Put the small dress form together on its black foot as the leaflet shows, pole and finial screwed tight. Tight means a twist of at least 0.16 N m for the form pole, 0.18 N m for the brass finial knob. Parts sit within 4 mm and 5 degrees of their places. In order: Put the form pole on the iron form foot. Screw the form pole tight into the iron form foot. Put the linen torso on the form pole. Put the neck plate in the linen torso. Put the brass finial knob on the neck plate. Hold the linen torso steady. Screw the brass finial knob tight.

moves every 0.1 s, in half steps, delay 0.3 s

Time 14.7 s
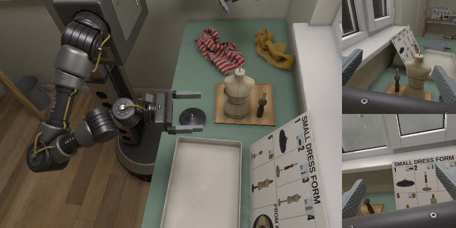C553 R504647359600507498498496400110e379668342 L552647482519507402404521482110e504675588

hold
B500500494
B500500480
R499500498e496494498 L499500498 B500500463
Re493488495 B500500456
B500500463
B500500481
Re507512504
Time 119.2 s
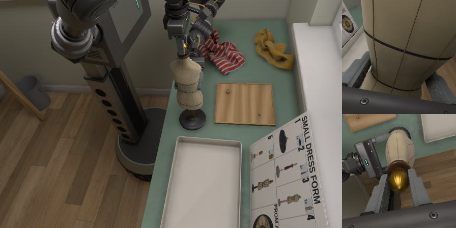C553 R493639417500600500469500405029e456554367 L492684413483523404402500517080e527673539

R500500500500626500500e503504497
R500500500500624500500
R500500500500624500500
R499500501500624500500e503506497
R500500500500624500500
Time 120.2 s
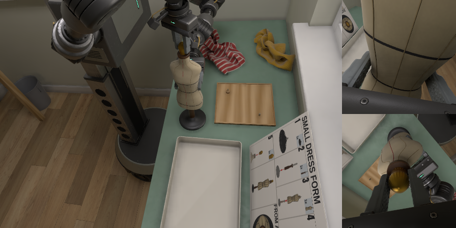C553 R493639417500600500433500574029e458557366 L492684413483523404402500517080e527673539

hold
R500500500500474500500
R499500501500430500500
R499500501500392500500e493494501
R500500500500378500500
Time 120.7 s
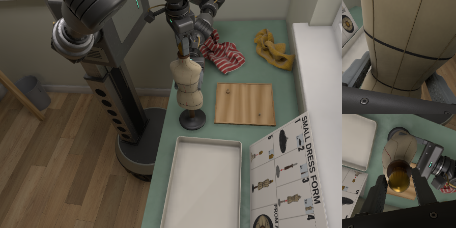C553 R493639417500600500462500592039e458557366 L492684413483523404402500517080e527673539

R500500500500374500500
R500498500500374500500e494492503
R500500500500374500500
R500500500500376500500
R499500501500376500500e494494503
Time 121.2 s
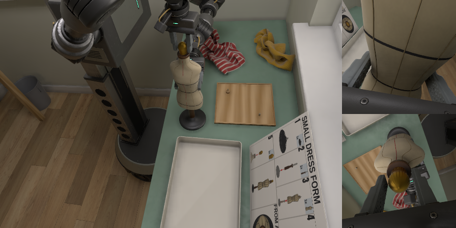C553 R493639417500600500401500516039e457556366 L492684413483523404402500517080e527673539

R500500500500376500500
R499500499500376500500
R500500500500376500500e494492503
R500498500500376500500
R500498500500376500500
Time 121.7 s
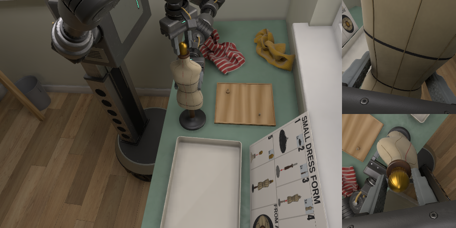C553 R493639417500600500429500430039e456555367 L492684413483523404402500517080e527673539

R500500500500378500500
R500500500500376500500e494492503
R500500500500374500500
R499500501500376500500
R499500501500374500500e494494503
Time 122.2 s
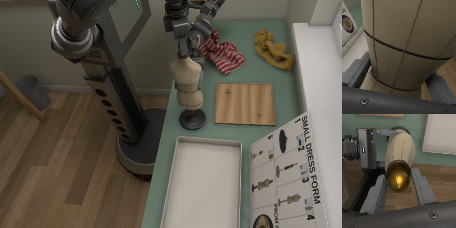C553 R493639417500600500524500403039e456554367 L492684413483523404402500517080e527673539

R500500500500374500500
R500498500500376500500
R500500500500376500500e496494504
R500500500500374500500
R500500500500376500500
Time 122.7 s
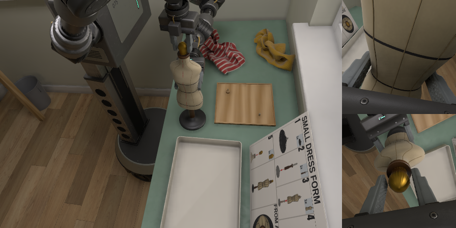C553 R493639417500600500596500473039e454552369 L492684413483523404402500517080e527673539

R500500500500376500500e494492506
R500500500500376500500
R500500500500400500500
R497500500500446500500
hold
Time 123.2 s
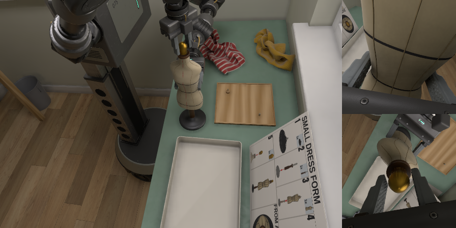C553 R493639417500600500571500570039e453551369 L492684413483523404402500517080e527673539

hold
hold
R503498500499500501488
R503498500499508501500
R501500501500548500500
R500502500500590500500e501504496
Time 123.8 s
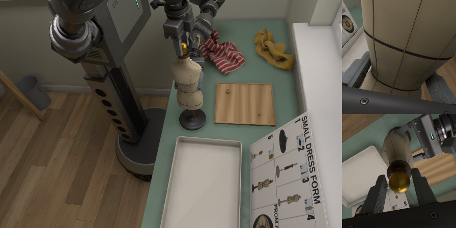C553 R493639417500600500543499590039e453550369 L492684413483523404402500517080e527673539

R500500500500618500500
R500500500500624500500
R499500501500626500500e503504494
R500500500500624500500
R500500500500624500500
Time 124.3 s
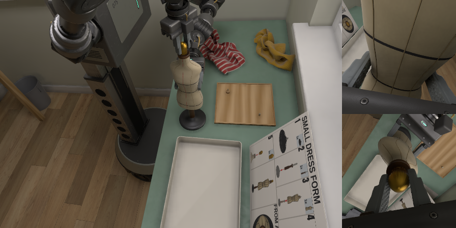C553 R493639417500600500580500559029e454551370 L492684413483523404402500517080e527673539

R500500500500624500500e504506496
R500500500500626500500
R500500500500624500500
R500500500500624500500e503504497
R500500500500624500500
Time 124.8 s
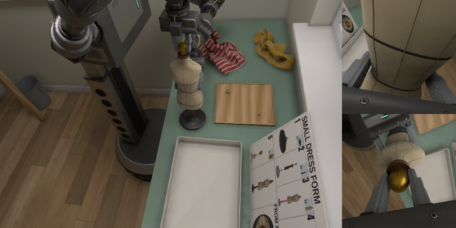C553 R493639417500600500592500460029e455552368 L492684413483523404402500517080e527673539

R500500500499624499500
R499500501499626499500
R500500500500626500500e503504497
R500500500500626500500
R500500500500624500500
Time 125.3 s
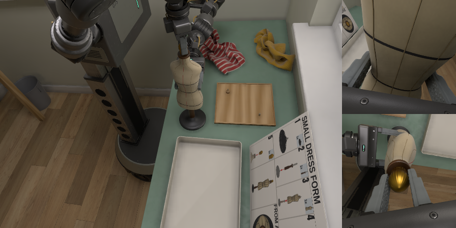C553 R493639417500600500511500401029e456554367 L492684413483523404402499517080e527673539

R500500500500624500500e503506497
R500500500500624500500
R500500500500626500500
R500500500500624500500e503506497
R500500500500624500500
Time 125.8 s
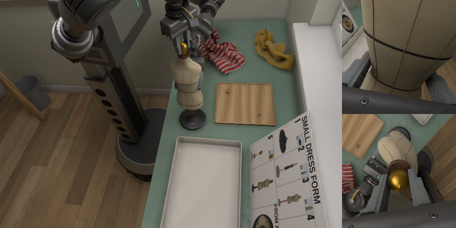C553 R493639417500600500419500441029e457555367 L492684413483523404402500517080e527673539

R500500500500626500500
R500500500500624500500e503504497
R500500500500624500500
R500500500500618500510
R500500500500578500500
